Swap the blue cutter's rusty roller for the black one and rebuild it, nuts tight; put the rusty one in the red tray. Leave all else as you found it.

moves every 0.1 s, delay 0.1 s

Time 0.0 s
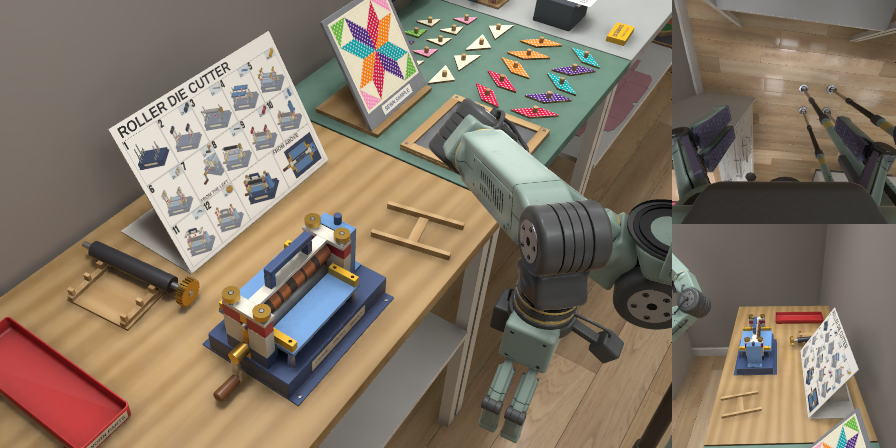C543 R559685378500600500549500587120e552658461

hold
R500497500
R500490500e500491500
R500483500e500482500
R500481500e500479501
R500485500e499484501
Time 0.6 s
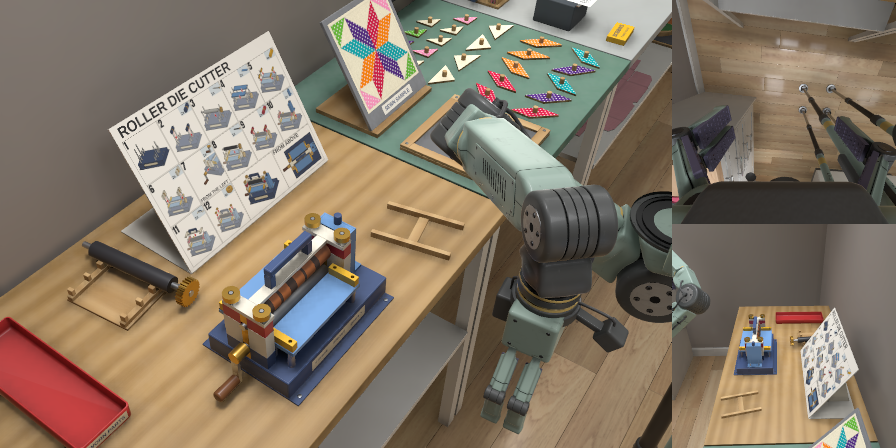C543 R559679378500600500549500587120e553654461

R500492500e499491500
hold
hold
hold
R500499500
hold
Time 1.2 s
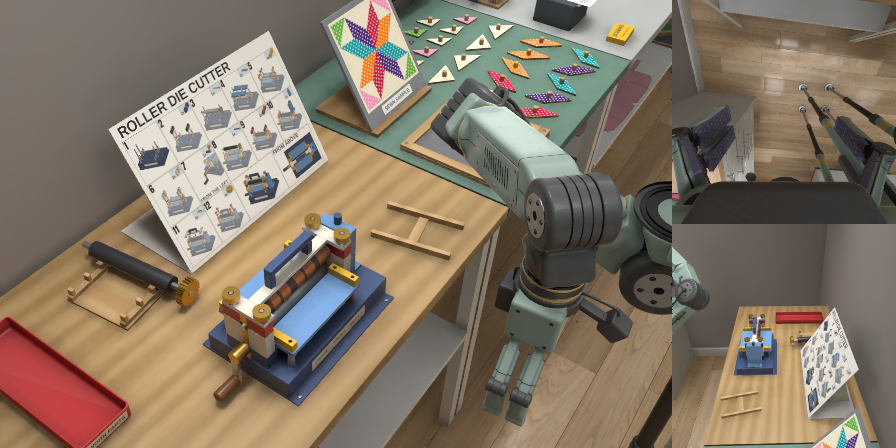C543 R559676378500600500549500587120e552649461

B501502500
B502506499
B504511498
B507516497
B509521496
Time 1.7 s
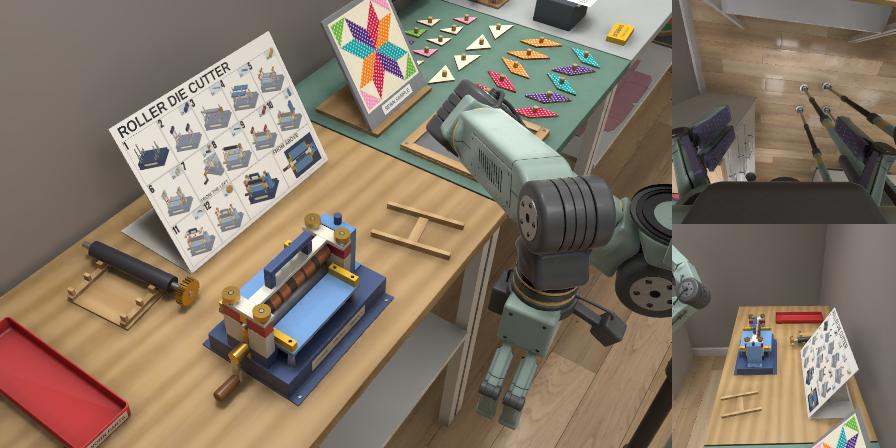C543 R556676376500600500549500587120e550649460

B511525496
B512528495
B513532494
B514535494
B516538494
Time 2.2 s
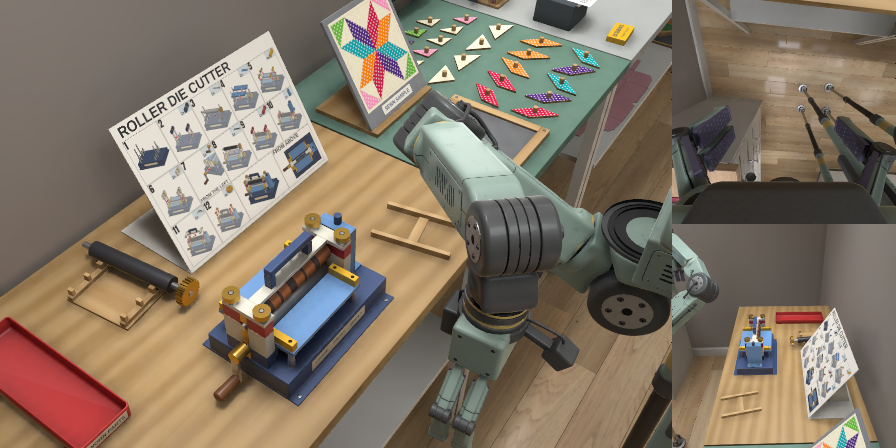C543 R542676369500600500551500586120e539649453

B517539493
B517541492
B517542492
B518543493
B517541493
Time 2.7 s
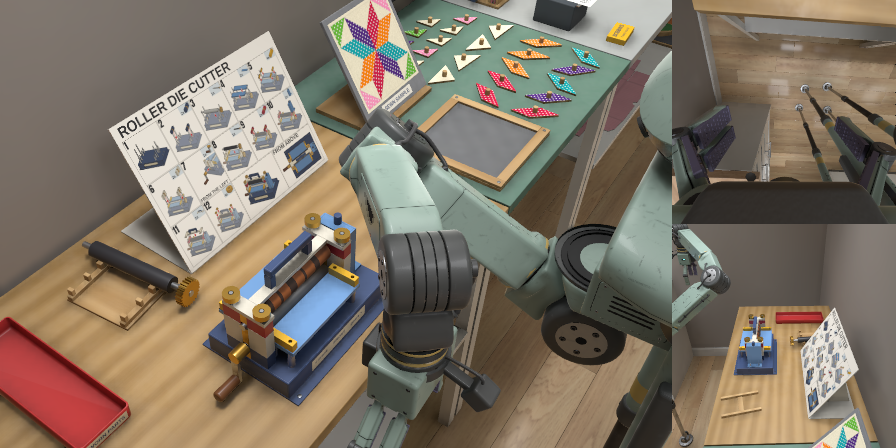C543 R521676357500600500554500584120e521649442

B517541493
B517539493
B516537493
B514534494
B513531494
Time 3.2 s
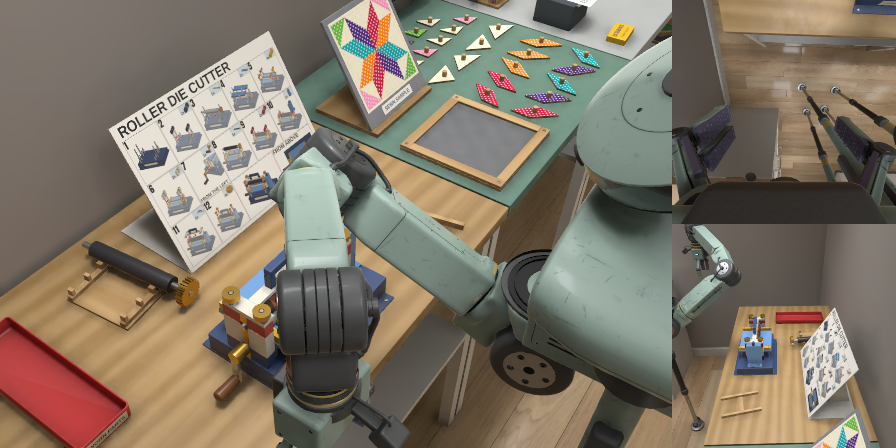C543 R501676347500600500556500583120e502649432

B511528495
B510525496
B508520497
B507515497
B504510498
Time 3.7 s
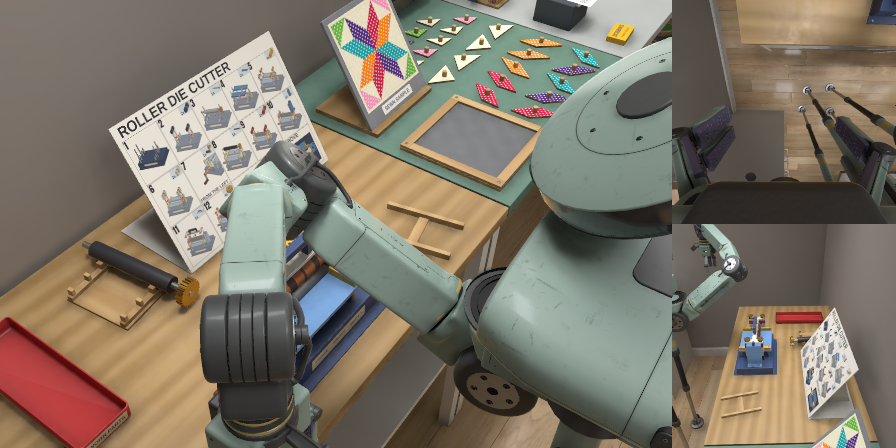C543 R488676341500600500557500582120e490649425

B502505499
hold
hold
hold
hold
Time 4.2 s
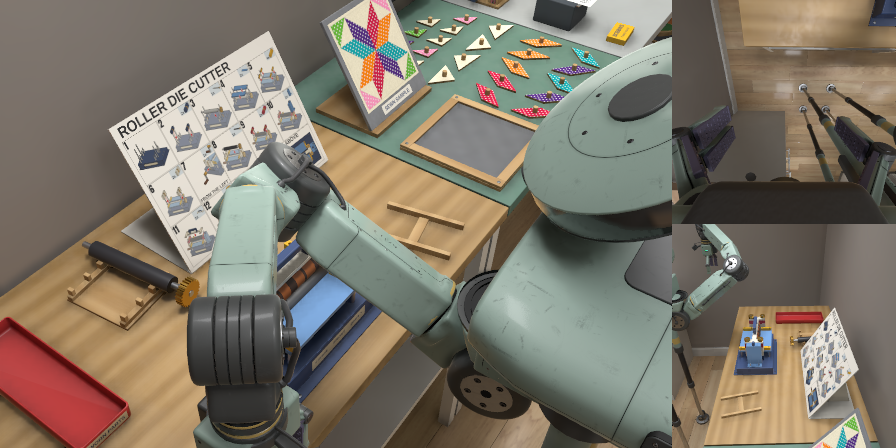C543 R487676340500600500557500582120e488649424

R501495507500510500460e504498506
R503490518500523500460e505500513
R506491534500537500460e517496530
R509496546500548500460e526497544
R510500552500554500460e532500548
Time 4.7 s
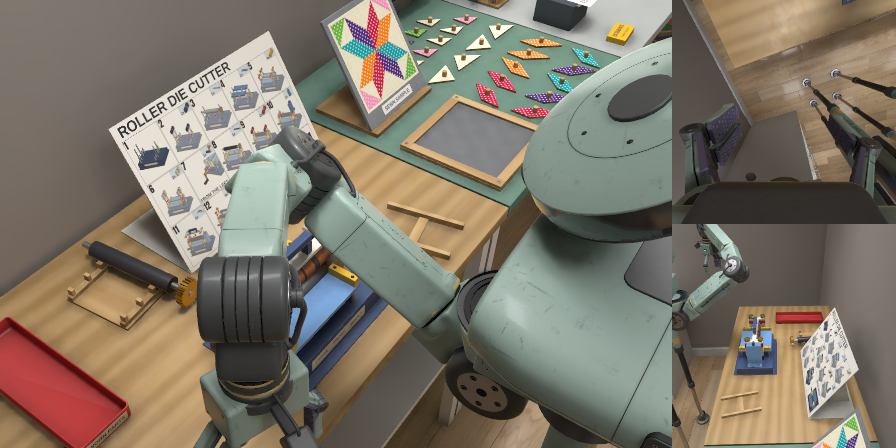C543 R488673351500600500586500550103e491649431

R509503551500554499460e541497548
R509505551501555499460e547496546
R510506552501555499460e544504542
R510507551500554499462e548506539
R509508552500555500500e560501535
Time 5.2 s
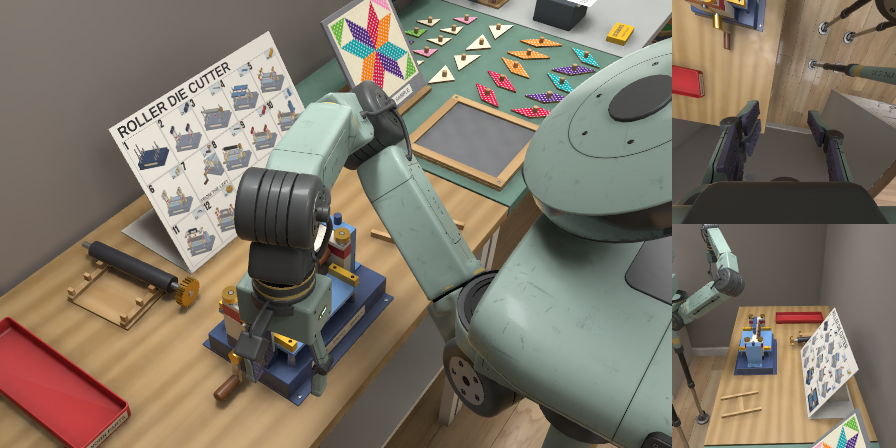C543 R493675380500600499587500451057e513649458

R510508552501555500500
R510508552501555499500
R509509550500554499500
R509510550501553500500
R510511552501555500500e562502501
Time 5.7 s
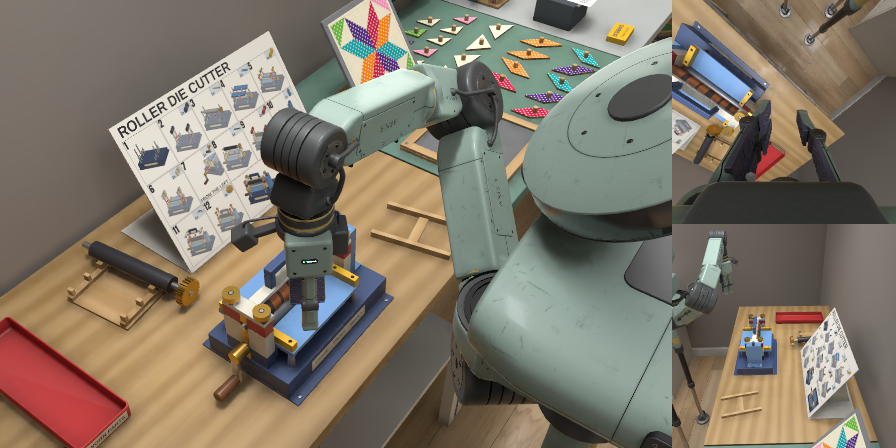C543 R497680408500600499501499400033e548649473

R510511552501555499500e550510503
R509512551500555500500e543511500
R508512550501554500500e538512500
R509513551501555500500e531517502
R509514549501554500500e528515499
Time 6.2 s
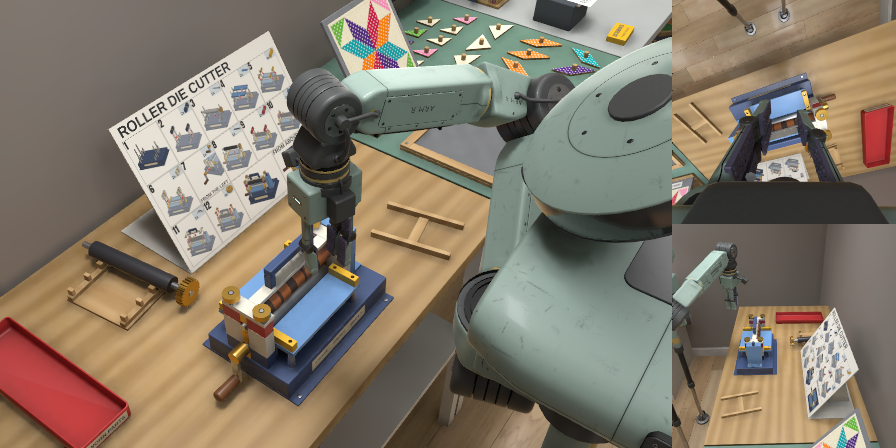C543 R502687437500600499413500450033e577654475

R509515549501554500500e526512497
R509516550501555500500e524511497
R508518549501554500500e521508495
R507521545501552500500e518504493
R506520533501542500500e512506497
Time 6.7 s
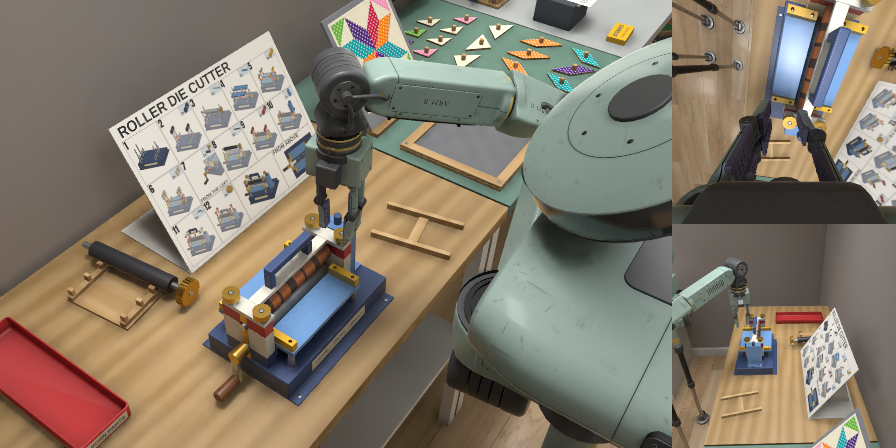C543 R506695461500600499408500540033e591661474

R503516520501528500500e506506500
R500510508500514500500
hold
hold
hold
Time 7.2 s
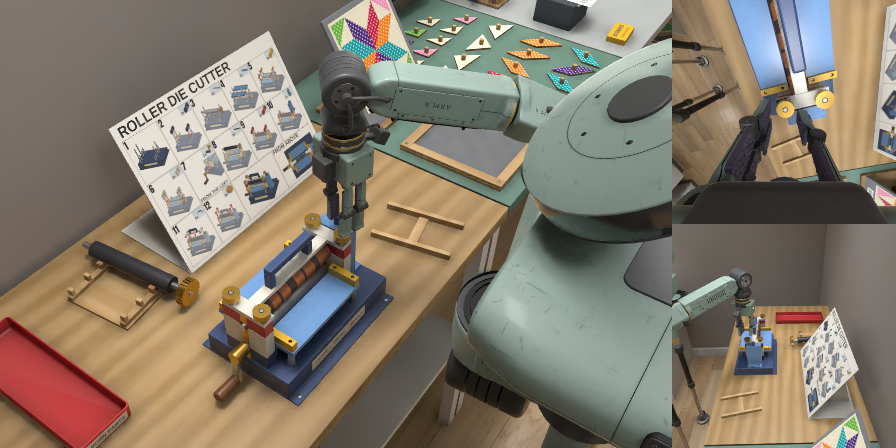C543 R507702471500600499436501577033e595664473

R500502501501503500500
R500505502501507500500
R500508501500507500500
R500511500500506500500
R500513500500504500500
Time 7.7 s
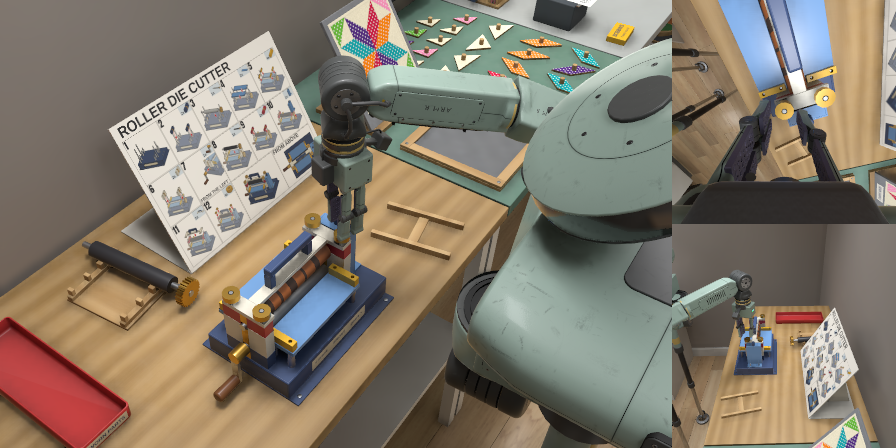C543 R507705471500600500443500582033e595663472

R500512501500503500500
R500511501
R500509500
hold
R500501500
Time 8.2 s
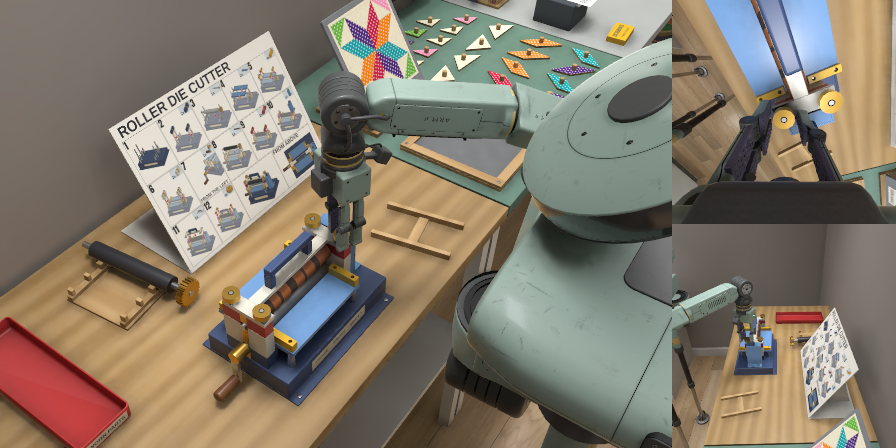C543 R507711472500600500446500584033e596664473

hold
hold
R500500500500500500479
hold
hold
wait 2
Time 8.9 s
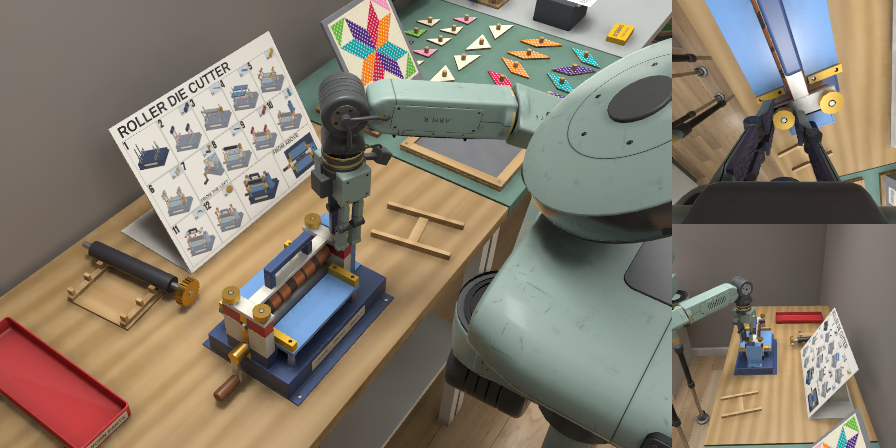C543 R507711472500600500446500584026e596665473

hold
hold
hold
R500500500500487500500
R500500500500463500500
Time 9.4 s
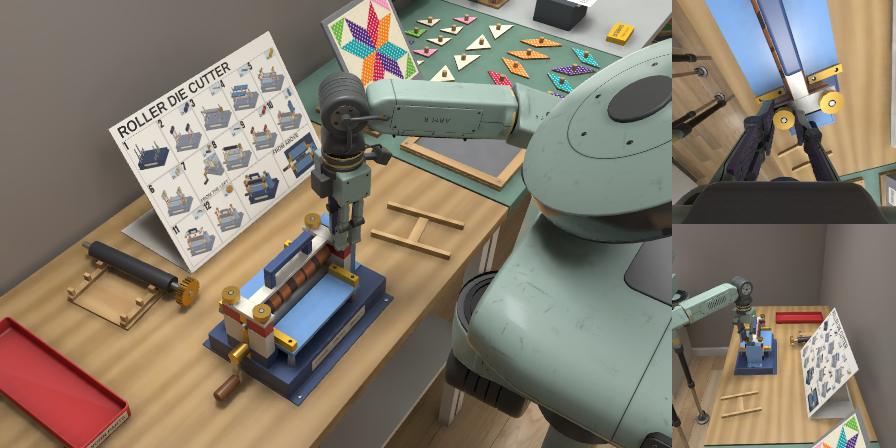C543 R507711472500600500444500583025e596665473

R500500500500446500500e496520511
R500500500500442500500e497513507
R499500500500441500500e499503502
R499500501500440500500e500502501
R499500501500442500500e499504502
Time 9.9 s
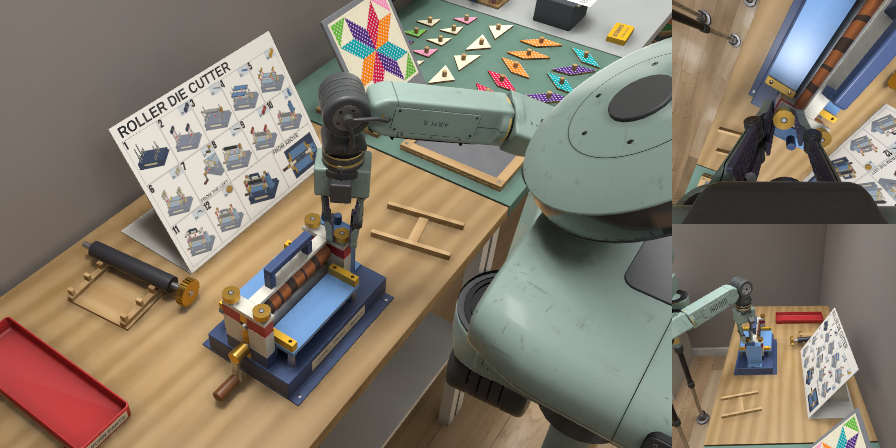C543 R507711471500600500400500497025e595671476

R499500501500441500500e500500500
R499500501500440500500e500497499
R499500500500441500500e499501501
R498500500500440500500e498500501
R498500500500441500500e499496499
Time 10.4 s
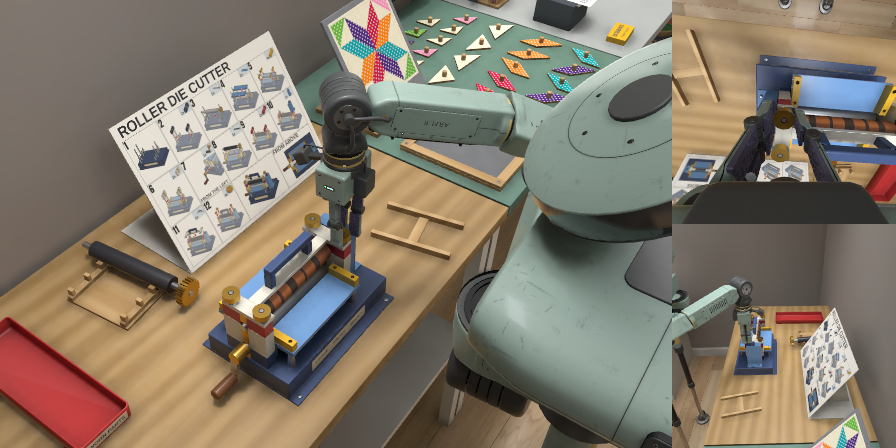C543 R508711472500600500459500409025e595672477

R498500500500441500500e499499500
R498500500500441500500e499501501
R498500500500442500500e500497499
R498500499500440500500e500497499
R498500499500441500500e499501501
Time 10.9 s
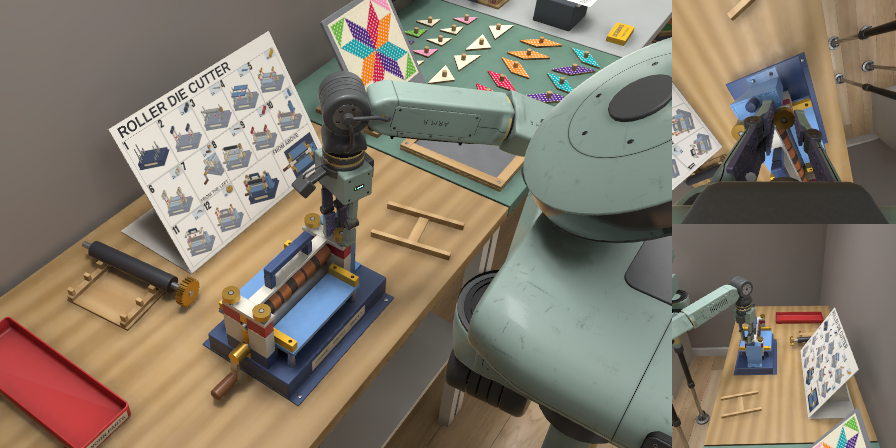C543 R508711472500600500564500423025e595671476

R499500499499440500500e499498500
R499500499499441500500e500497499
R499500499500441500500e497503502
R499500499500440500500e497503502
R499500499500440500500e498501501
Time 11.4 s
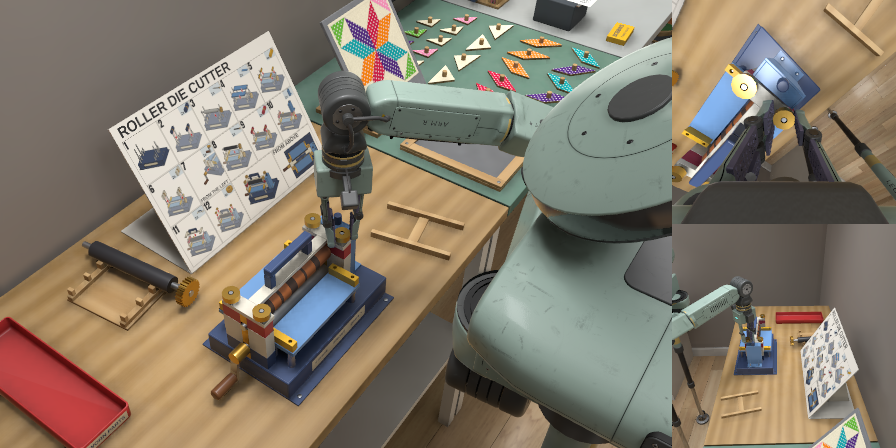C543 R507711472500600500597500524025e595672477

R499500499500440499500e498500501
R500500499500440499500e498500501
R500500499500454499500e499498500
R500500499500479499500
hold
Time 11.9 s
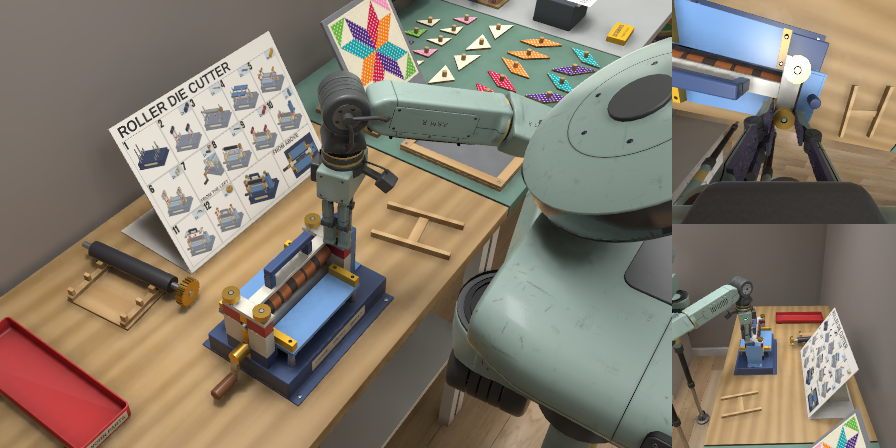C543 R507711472500600500535500594025e595672477

hold
R500500499500500500510
R500500499500500500508
hold
hold
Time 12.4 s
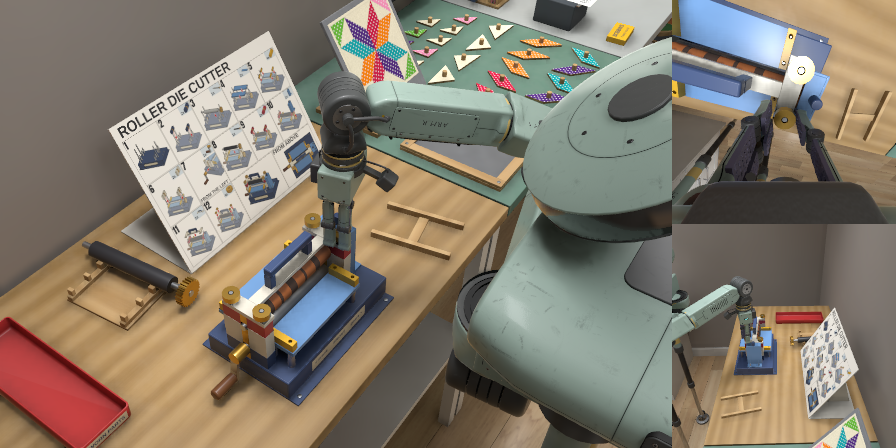C543 R507711472500600500533500594033e595673477

R500500501500504500500
R500500501500525500500
R500500500500547500500e505473486
R500500500500557500500e505476487
R500499500500559500500e502487493
